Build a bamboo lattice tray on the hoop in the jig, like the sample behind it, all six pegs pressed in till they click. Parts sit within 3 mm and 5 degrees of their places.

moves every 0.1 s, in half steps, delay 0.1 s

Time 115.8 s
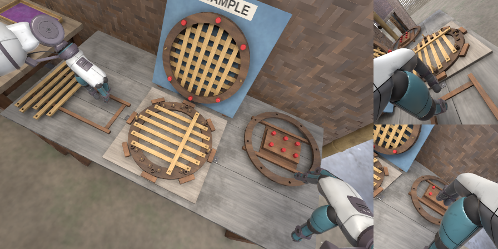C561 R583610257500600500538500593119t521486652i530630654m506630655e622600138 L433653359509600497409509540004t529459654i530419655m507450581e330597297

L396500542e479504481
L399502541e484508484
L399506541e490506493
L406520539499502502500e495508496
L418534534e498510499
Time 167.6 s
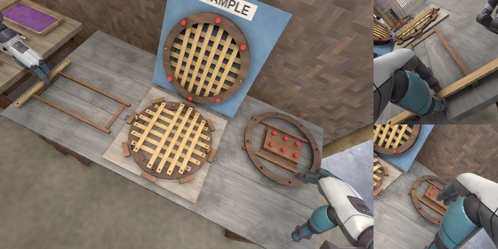C561 R583610257500600500538500593119t521486652i530630654m506630655e622599137 L366671389508600496409509541000t528454654i531422657m507450581e330606298

Lt502490497
hold
hold
L500482500e497488495
L503458499e496478494
L509428497e494472494
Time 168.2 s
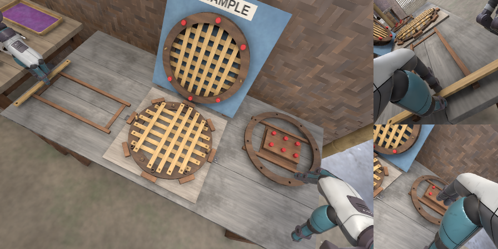C561 R582610257500600500538500593119t521486652i530630654m506630655e622599137 L366669389508600496409509541000t529454654i531422657m507450581e330605298

L524414491e491470489
L551426479
L577452468500498500500
L594480463
L601494461e487494489
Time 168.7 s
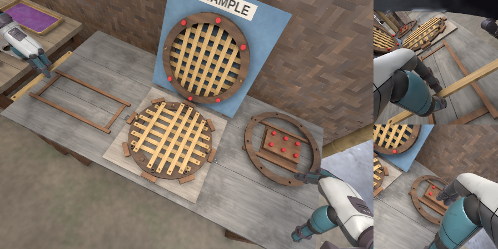C561 R583610257500600500538500593119t521486652i530630654m506630655e622599137 L378653384507600497409508541000t529454654i531422657m507450581e327599295

L603500460
L604500458
L602500457
L602500457e508496509
L604500458499500497500e508492507
